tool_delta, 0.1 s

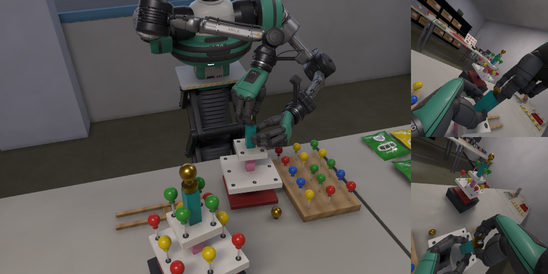R 103 478 787, 0 100 0, -70 0 -72, 19, tips 7 30 123, 24 63 125, 5 65 124, -10 40 60, -21 40 55. L 113 536 789, -97 21 -16, -16 -1 99, 21, tips 15 -28 124, 24 -63 126, 6 -64 126, -10 -43 56, -22 -42 51. Base. Camera 754, -3 56 83, 100 6 0

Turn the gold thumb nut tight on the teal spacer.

R498503499500500529485t513521493i498492497m500492497r500501498l500501499 L500500500500500500485t502480493i497517494m499509497r500501500l501501501 B500500500
